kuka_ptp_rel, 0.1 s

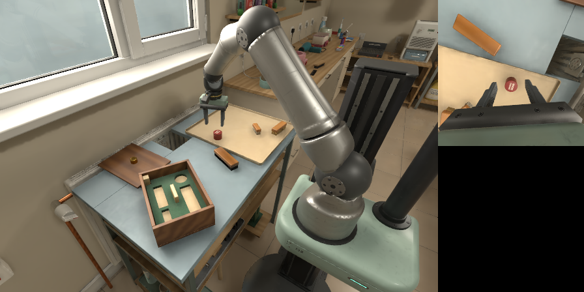R joints 98 40 -22 90 18 53 -146, -182 -525 114, 1 1 -100, 34 -94 0, 60. Torso joints 489. Base. Camera 515 -13 625, -66 -46 -60, -57 82 -1

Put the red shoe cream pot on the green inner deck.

PTP_REL {A1 0.95, A2 2.03, A3 -0.16, A4 -1.54, A5 0.58, A6 -0.77, A7 0.81}
